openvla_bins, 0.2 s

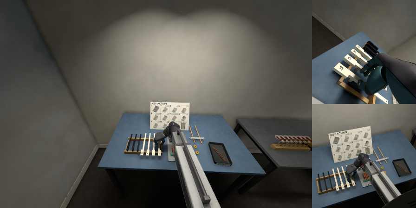R 27 348 897, 1 83 55, -100 -2 3, 18, tips 15 32 121, 23 65 123, 6 65 123, -8 31 78, -18 32 70. Base. Camera 872, 0 -83 -56

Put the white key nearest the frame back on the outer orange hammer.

128 133 132 128 127 129 51 128 128 128 128 128 128 128 128 128 128 128 128 128 128 128 128 128 128
